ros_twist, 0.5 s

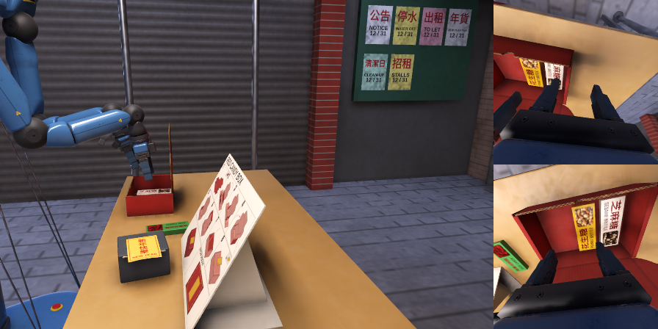R 526 -15 125, 18 0 -98, -1 100 0, 74. L 464 147 126, 34 0 -94, 0 100 0, 61. Base. Camera 637 -1332 502, 19 95 -26, 98 -19 1

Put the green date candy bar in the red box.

right_twist: {linear: {x: -0.002, y: -0.229, z: -0.008}, angular: {x: 0.01, y: 0.00, z: 0.08}}
right_gripper: {position: 0.074}
left_twist: {linear: {x: 0.000, y: 0.000, z: 0.000}, angular: {x: 0.00, y: 0.00, z: 0.00}}
left_gripper: {position: 0.061}
cmd_vel: {linear: {x: 0.000, y: 0.000}, angular: {z: 0.000}}
